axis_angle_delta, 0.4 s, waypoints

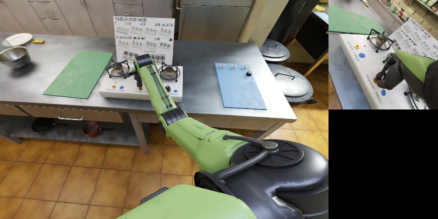R 707 -159 110, 0 0 -100, 100 -1 0, 16, tips 15 24 124, 15 67 125, 7 45 63, -10 43 55. Base. Head -26 54. Camera 115 -32 672, 52 -25 -81, -44 -90 0

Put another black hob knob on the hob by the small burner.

position: 0.0 0.0 -1.0; rotation: -0.81 0.15 -0.57 0.1; gripper: 0.1; thumb: 0.2 2.1 -0.6; index: 0.4 -2.0 -0.6; ring: 0.0 0.0 0.0
base: 0.0 0.0 0.0
head: 0.1 0.0
